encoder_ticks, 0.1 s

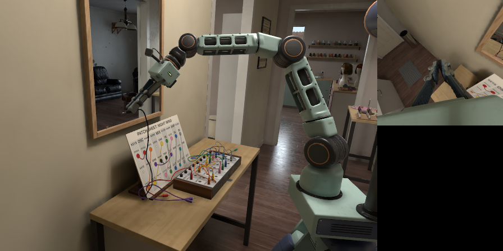R joints 47 26 55 79 5 48 141, 682 36 1264, 59 40 -71, 57 -82 1, 10. Torso joints 361. Base. Camera 430 883 1450, 8 -96 -28, -100 -9 3
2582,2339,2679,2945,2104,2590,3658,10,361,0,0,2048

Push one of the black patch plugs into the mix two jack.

2568,2336,2669,2910,2096,2638,3669,0,361,0,0,2048
